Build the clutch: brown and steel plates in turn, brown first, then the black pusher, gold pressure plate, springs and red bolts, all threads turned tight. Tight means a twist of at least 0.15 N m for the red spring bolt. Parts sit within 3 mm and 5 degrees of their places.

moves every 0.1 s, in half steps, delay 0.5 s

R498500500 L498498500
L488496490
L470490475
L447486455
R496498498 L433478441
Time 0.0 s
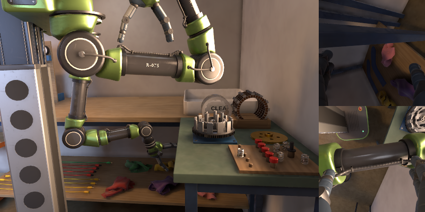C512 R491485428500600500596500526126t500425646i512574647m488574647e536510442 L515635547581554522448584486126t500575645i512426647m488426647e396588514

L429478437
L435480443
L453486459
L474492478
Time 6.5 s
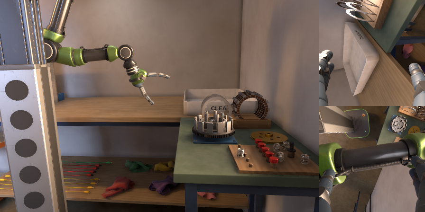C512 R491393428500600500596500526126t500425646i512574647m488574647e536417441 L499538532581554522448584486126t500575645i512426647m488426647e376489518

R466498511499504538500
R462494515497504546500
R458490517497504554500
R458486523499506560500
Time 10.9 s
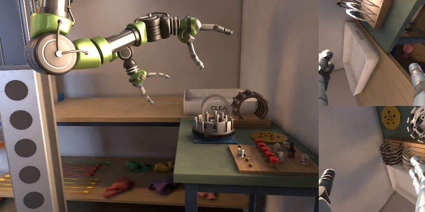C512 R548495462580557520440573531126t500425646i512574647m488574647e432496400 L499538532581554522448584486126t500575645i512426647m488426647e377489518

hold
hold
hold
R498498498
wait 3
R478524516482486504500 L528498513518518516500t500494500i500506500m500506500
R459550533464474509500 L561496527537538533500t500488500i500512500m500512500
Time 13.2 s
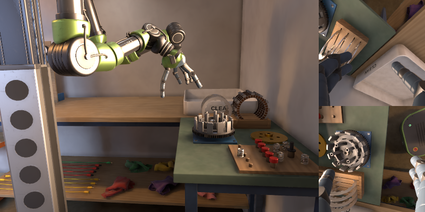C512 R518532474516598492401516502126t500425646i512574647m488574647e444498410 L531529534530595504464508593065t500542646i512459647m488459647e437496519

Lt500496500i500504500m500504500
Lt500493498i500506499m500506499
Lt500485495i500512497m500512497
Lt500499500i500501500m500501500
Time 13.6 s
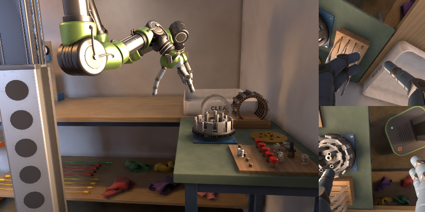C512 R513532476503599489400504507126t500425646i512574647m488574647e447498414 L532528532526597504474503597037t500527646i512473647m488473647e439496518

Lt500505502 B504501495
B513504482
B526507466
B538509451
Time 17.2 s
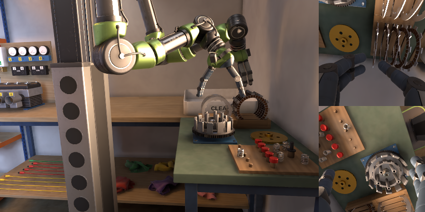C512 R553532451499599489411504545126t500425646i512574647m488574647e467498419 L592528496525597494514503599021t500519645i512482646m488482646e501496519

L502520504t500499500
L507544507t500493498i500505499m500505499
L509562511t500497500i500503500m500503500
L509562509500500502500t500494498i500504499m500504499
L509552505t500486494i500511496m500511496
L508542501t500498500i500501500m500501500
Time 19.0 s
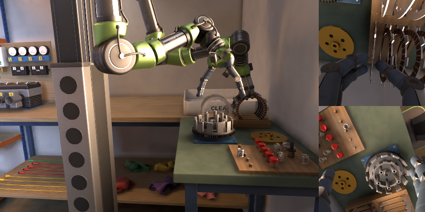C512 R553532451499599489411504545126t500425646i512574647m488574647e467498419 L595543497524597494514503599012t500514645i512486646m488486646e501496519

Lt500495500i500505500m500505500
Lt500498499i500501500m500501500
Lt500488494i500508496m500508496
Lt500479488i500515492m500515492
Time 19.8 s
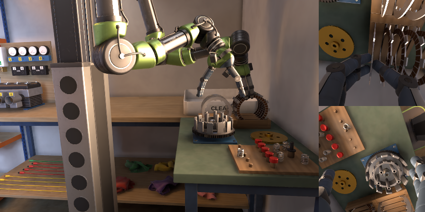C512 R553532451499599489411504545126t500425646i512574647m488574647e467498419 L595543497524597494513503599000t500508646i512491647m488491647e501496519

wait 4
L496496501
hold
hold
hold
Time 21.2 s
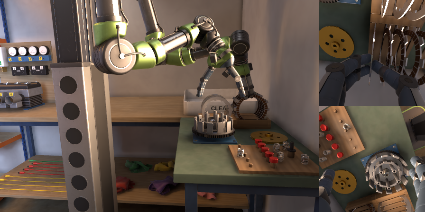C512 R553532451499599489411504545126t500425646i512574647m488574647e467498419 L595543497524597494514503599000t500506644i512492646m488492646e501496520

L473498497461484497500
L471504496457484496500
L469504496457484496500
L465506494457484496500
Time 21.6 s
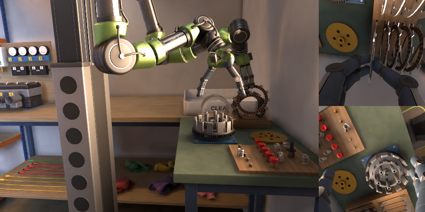C512 R553532451499599489411504545126t500425646i512574647m488574647e467498419 L594531497525596491513506599000t500506644i512492646m488492646e502496519

L463506493457484496500
L459508491457484496500
L454510490457484496500
L450512488457484496500
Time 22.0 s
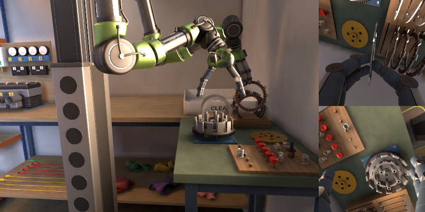C512 R553532451499599489411504545126t500425646i512574647m488574647e467498419 L591528496528592472505528596000t500506644i512492646m488492646e496497523

L444514487457484496500
L440514486457484496500t500478487i500520490m500520489
L431518485457484496500
L427518483455484496500
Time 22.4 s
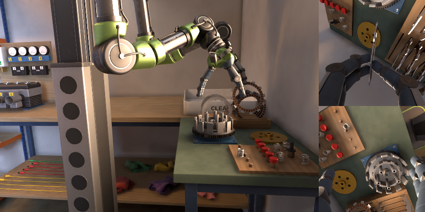C512 R553532451499599489411504545126t500425646i512574647m488574647e467498419 L585529494535581452497552586000t500506644i512492646m488492646e486498528

L419524480455484496500
L413526479457484496500
L404528476457484496500
L400530475457484496500
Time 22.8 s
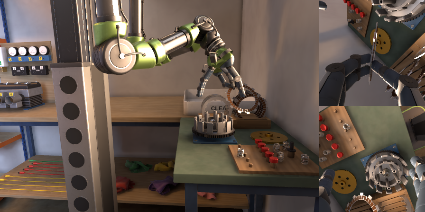C512 R553532451499599489411504545126t500425646i512574647m488574647e467498419 L576532492542566437491572569000t500506644i512492646m488492646e471498531

L400530475461486495500
L410528477467488496500
L438518486477492497500
hold
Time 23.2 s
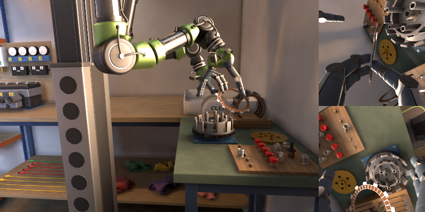C512 R553532451499599489411504545126t500425646i512574647m488574647e467498419 L563535488550546427487588546000t500506644i512492646m488492646e452494533

L492502497
hold
hold
L500518498500500502500
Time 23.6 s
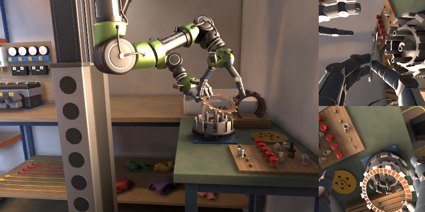C512 R553532451499599489411504545126t500425646i512574647m488574647e467498419 L546540484558527423486596523000t500506644i512492646m488492646e434485537

L498536498
L498548498502500502500
L498546500502500502500
L498540500
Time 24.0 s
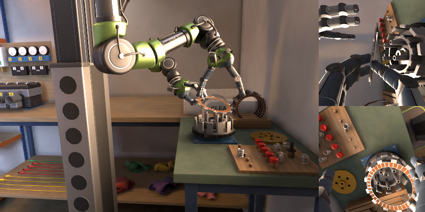C512 R553532451499599489411504545126t500425646i512574647m488574647e467498419 L542541483560522423486598518000t500506644i512492646m488492646e431484539

L500532500
L500520500
L498510500
hold
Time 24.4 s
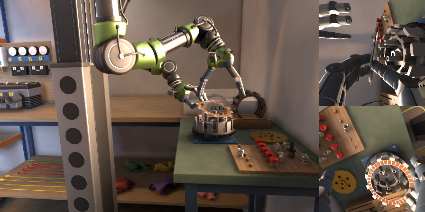C512 R553532451499599489411504545126t500425646i512574647m488574647e467498419 L542546483559523423486597518000t500506644i512492646m488492646e433485539

L498500498
hold
hold
L496498502507500507500t500484491i500515492m500516492
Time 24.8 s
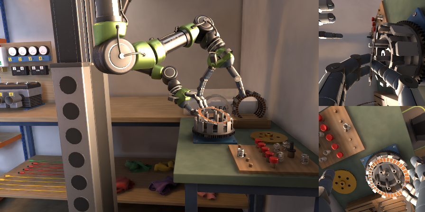C512 R553532451499599489411504545126t500425646i512574647m488574647e467498419 L543552483559524423485597518000t500506644i512492646m488492646e435486538

L495496505516500512500t500494498i500505498m500506498
L491494509523500519500t500501500i500499500m500499500
L487498512527500523500t500502500i500498500m500498500
L487502512529500524500t500502499i500497499m500497499
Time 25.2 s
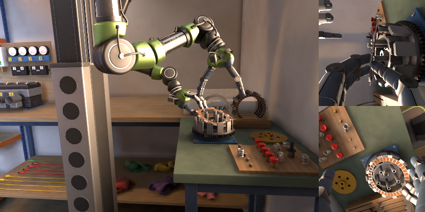C512 R553532451499599489411504545126t500425646i512574647m488574647e467498419 L542552483559524423485597519000t500506644i512492646m488492646e435486539

L491506509531500524500t500503499i500496499m500496499
L495508507531500524500t500509500i500492500m500492500
L497510506531500524500t500509501i500493501
L497508504520500518500m500495501
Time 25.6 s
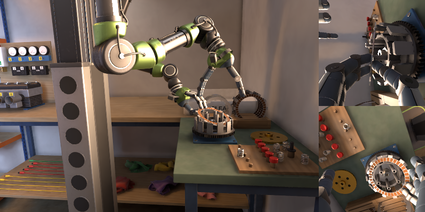C512 R553532451499599489411504545126t500425646i512574647m488574647e467498419 L542552483557533425479594526000t500508645i512491646m488492647e436486541

L498504502511500509500
Lt500504501
Lt500505501
Lt500506501
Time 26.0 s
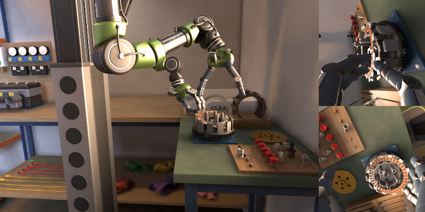C512 R552532451499599489411504545126t500425646i512574647m488574647e467498419 L540554485551554433466584542008t500512644i512487646m488487646e439487545

L498502498500498502500t500506502
L495500493505488505500t500502501
L490500485509478511500t500499500
L486500482512470515500
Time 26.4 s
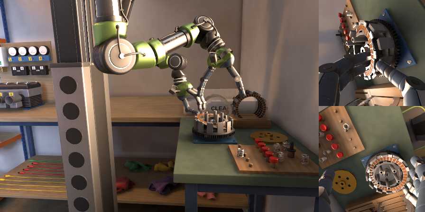C512 R553532451499599489411504545126t500425646i512574647m488574647e467498419 L540555486547564439460577550016t500516644i512482646m488482647e443489545

L485500480514468516500
L485500480514466518500
L485500480514466518500
L487500479514466518500
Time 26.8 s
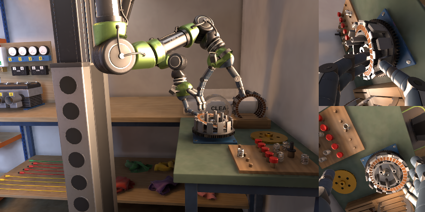C512 R553532451499599489411504545126t500425646i512574647m488574647e467498419 L539555486547565440458576549022t500521646i512482646m488482647e444489546

L485500480514466518500
L487500479514468518500
L487502479514470518500
L492512487510480513500
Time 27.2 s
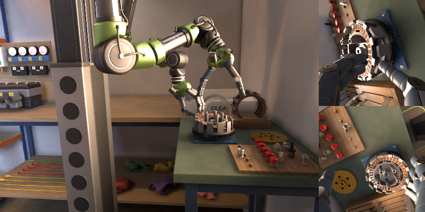C512 R553532451499599489411504545126t500425646i512574647m488574647e467498419 L537556483550574455442567546020t500520646i512482646m488482647e451491552

L495522493
L496526501
L496522501
L496512501500500500500
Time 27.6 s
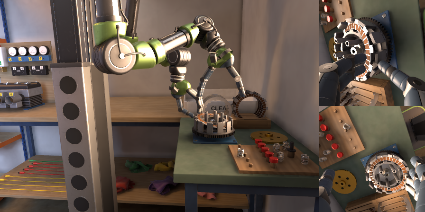C512 R553532451499599489411504545126t500425646i512574647m488574647e467498419 L535556480550582471428558539020t500520646i512482646m488482647e461494550

L496504501
L496498501
hold
L494498501
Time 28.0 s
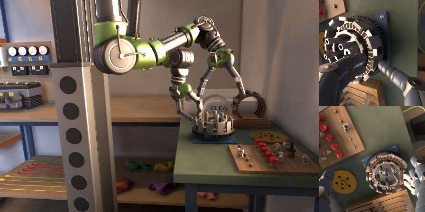C512 R553532451499599489411504545126t500425646i512574647m488574647e467498419 L534559478546587481420550533020t500520646i512482646m488482647e465495547

L494498501
L494498503
L494498503
L496496501
L496490501
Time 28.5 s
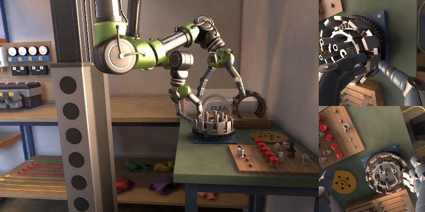C512 R553532451499599489411504545126t500425646i512574647m488574647e467498419 L534561479546587481420550533020t500520646i512482646m488482647e465495547

L500470498
L501452504
L504458530506512497500
L504478560510524497500
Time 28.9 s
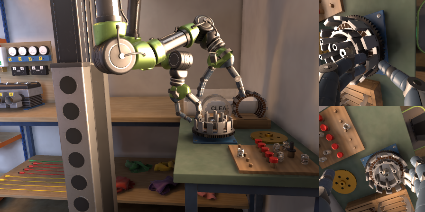C512 R553532451499599489411504545126t500425646i512574647m488574647e467498419 L533560479546587481420550533020t500520646i512482646m488482647e464495548

L510494577516534496500
L516494577518538496500
L525486565520540495500
L529482553522540497500
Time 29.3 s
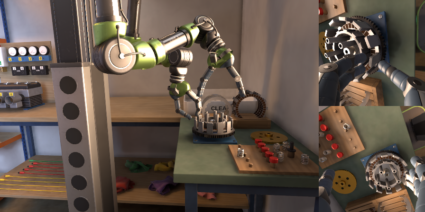C512 R553532451499599489411504545126t500425646i512574647m488574647e467498419 L533558479546587481420550533021t500520646i512482646m488482647e464495548

L533478540522540497500
L534476532522540497500
L536474528522540497500
L535472522522540499500
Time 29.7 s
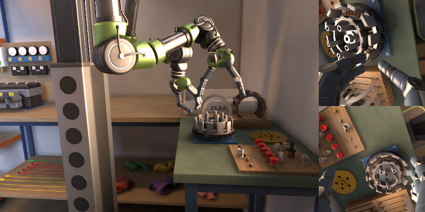C512 R553532451499599489411504545126t500425646i512574647m488574647e467498419 L535553490544587479428549550021t500520646i512482646m488482647e458493549

L535472518524540499500
L532472514524540499500
L532472510522538499500
L529474508522538499500
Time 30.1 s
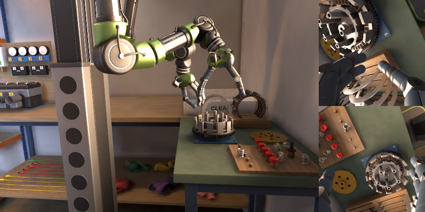C512 R553532451499599489411504545126t500425646i512574647m488574647e467498419 L541550499540589479444542571021t500520646i512482646m488482647e456493546

L527476507522538499500
L523478505524540499500
L521478505524540499500
L519480506522538501500
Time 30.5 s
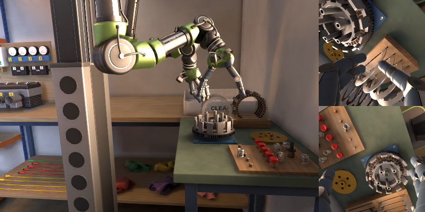C512 R553532451499599489411504545126t500425646i512574647m488574647e467498419 L547545502536591482464531588021t500520646i512482646m488482647e460495542

L513484506520536501500
L511486505518534502500
L504492503514524500500
hold
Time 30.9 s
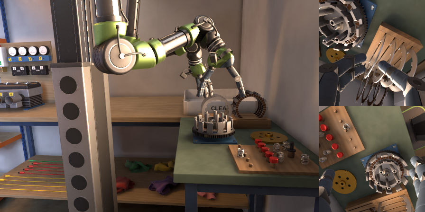C512 R553532451499599489411504545126t500425646i512574647m488574647e467498419 L552541504532594486486519597021t500520646i512482646m488482647e464496540

L498498500
hold
hold
hold
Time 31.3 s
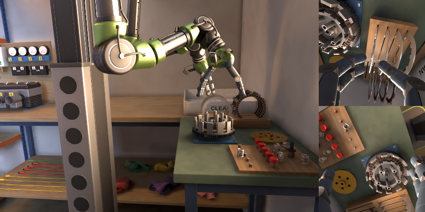C512 R553532451499599489411504545126t500425646i512574647m488574647e467498419 L555538505529595491509506599021t500520646i512482646m488482647e466497539

L512506496502498512500t500496500i500504500m500504500
L524512495503498522500t500496499i500502499m500503499
L531520492503498526500t500488496i500509497m500509497
L528524494503500522500t500497499i500502499m500503499
L518530496502500514500t500491496i500507498m500508498
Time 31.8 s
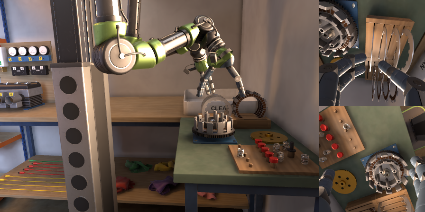C512 R553532451499599489411504545126t500425646i512574647m488574647e467498419 L556538505528596493514503599021t500520646i512482646m488482647e466497539

L506530497t500502501i500498501m500499501
L498520500t500495498i500504499m500504499
L496510501t500506503i500497502m500496502
Li500497502
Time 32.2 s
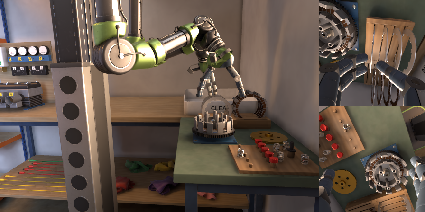C512 R553532451499599489411504545126t500425646i512574647m488574647e467498419 L559540505519598495513503599012t500514644i512486645m488486646e473498534

hold
hold
Lm500499500
L498498500
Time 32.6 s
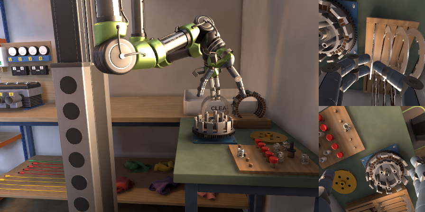C512 R553532451499599489411504545126t500425646i512574647m488574647e467498419 L561545504513599495513503599004t500510643i512489645m488490645e477498531

Lt500496500i500505500m500505500
Lm500505500
Lt500495500i500505500m500505500
Lt500495500i500505500m500505500
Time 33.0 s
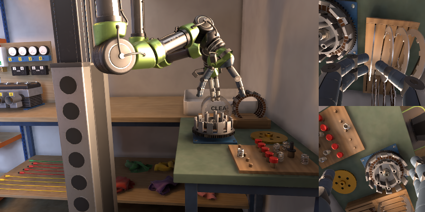C512 R553532451499599489411504545126t500425646i512574647m488574647e467498419 L561545504513599495513503599011t500515645i512486647m488487646e477498531

Lt500496500i500505500m500505500
hold
Lt500491496i500507497m500507497
Lt500482490i500513493m500513493
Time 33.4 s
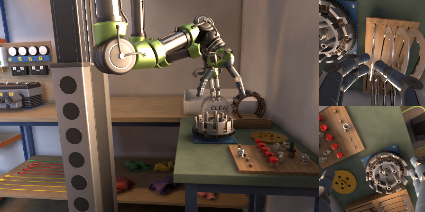C512 R553532451499599489411504545126t500425646i512574647m488574647e467498419 L561545504513599495513503599006t500512645i512489647m488490647e477498531

Lt500475484i500519489m500519489
hold
Lt500477486i500519490m500520490
hold
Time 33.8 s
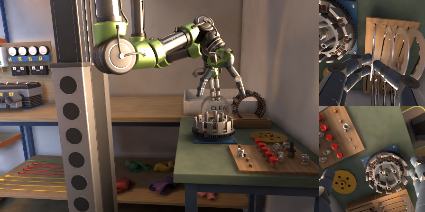C512 R553532451499599489411504545126t500425646i512574647m488574647e467498419 L561545504513599495513503599000t500509646i512493647m488493647e477498531

hold
L498464500
L498430500498498500500
L498410500494496497500
L496420501487492496500
L496448499479486491500
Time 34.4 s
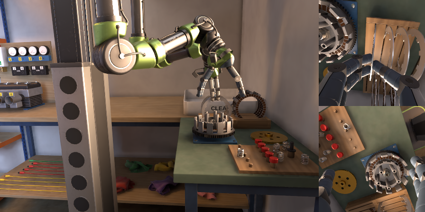C512 R553532451499599489411504545126t500425646i512574647m488574647e467498419 L561545504513599495513503599000t500507644i512494646m488494646e477498531

L494474499470482488500
L490492497464478487500
L487496494462476485500
L485498490460476485500t500478488m500521489
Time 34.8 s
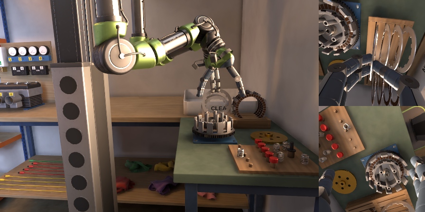C512 R553532451499599489411504545126t500425646i512574647m488574647e467498419 L561534504514599493512505599000t500507644i512494646m488494647e478498531

L484498486460476485500
L482498484460478485500
L479496481462478485500
L477498479462478485500
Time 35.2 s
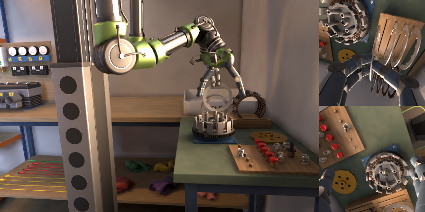C512 R553532451499599489411504545126t500425646i512574647m488574647e467498419 L560529503522595478502523597000t500507644i512494646m488494647e474498532

L475498475462478487500
L472500473460478487500
L470500472460478485500
L468504470460478485500
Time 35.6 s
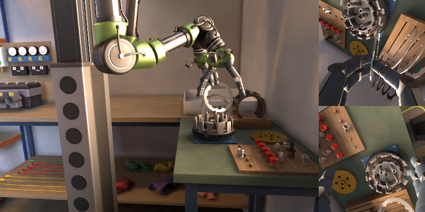C512 R553532451499599489411504545126t500425646i512574647m488574647e467498419 L558529500535585460491546589000t500507644i512494646m488494647e463496536

L466506468460478485500
L465510466460478487500
L465514466460480487500
L467520464460480487500
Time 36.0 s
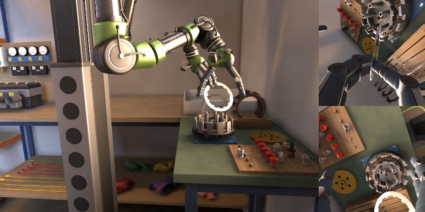C512 R553532451499599489411504545126t500425646i512574647m488574647e467498419 L554529496548570447485566574000t500507644i512494646m488494647e452493539

L467524464460480487500
L467532464458480487500
L468538468460480487500
L472544471462480489500
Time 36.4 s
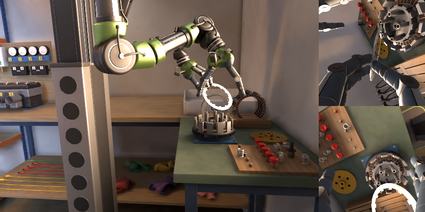C512 R553532451499599489411504545126t500425646i512574647m488574647e467498419 L549530490561552440482583553000t500507644i512494646m488494647e439487545

L475542475466484490500m500521488
L484530484477490495500
L491514491488496498500
hold
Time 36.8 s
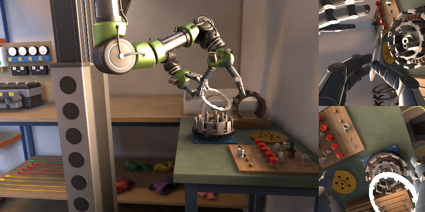C512 R553532451499599489411504545126t500425646i512574647m488574647e467498419 L544534484572532438484594529000t500507644i512494646m488494647e435482556

hold
hold
L500516498500500498500
L502534498499498494500
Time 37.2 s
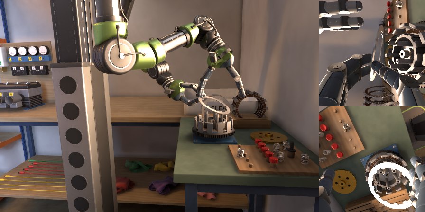C512 R553532451499599489411504545126t500425646i512574647m488574647e467498419 L541540480578517440487599511000t500507644i512494646m488494646e442481567

L502544498
L500542498
L500536498
L498532500
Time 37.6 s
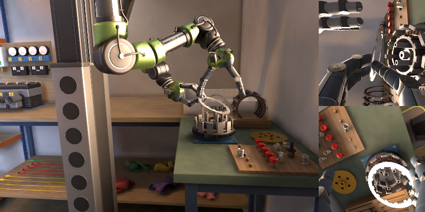C512 R553532451499599489411504545126t500425646i512574647m488574647e467498419 L540541480579516440487599510000t500507644i512494646m488494646e443481568

hold
L498508500
hold
hold
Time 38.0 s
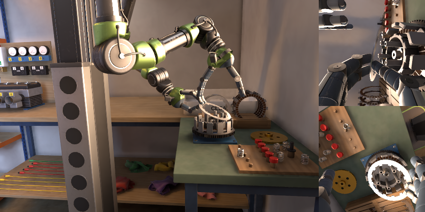C512 R553532451499599489411504545126t500425646i512574647m488574647e467498419 L541548480580514441489599509000t500507644i512494646m488494646e446483567

hold
L498498500507500507500t500489495i500511495m500512494
L494496503514500518500t500500501i500501500m500501500
L491496505522500527500t500501500i500499500m500499500
